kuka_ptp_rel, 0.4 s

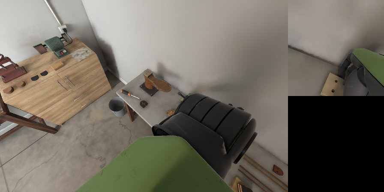R joints -23 43 64 -36 113, 232 -610 7, 21 0 -98, 0 -100 0, 37, tips 15 11 113, 15 83 114, 6 43 74, -10 40 66. Torso joints 889. Base. Camera 103 -43 828, 40 -33 -86, -63 -78 0

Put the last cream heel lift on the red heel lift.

PTP_REL {A1 1.13, A2 -0.63, A3 -1.61, A4 0.53, A5 -1.20}
GRIP(31.9)
SET_thumb({thumb_x 1.8, thumb_y 4.1, thumb_z -5.9})
SET_index({index_x 0.9, index_y -3.9, index_z -6.8})
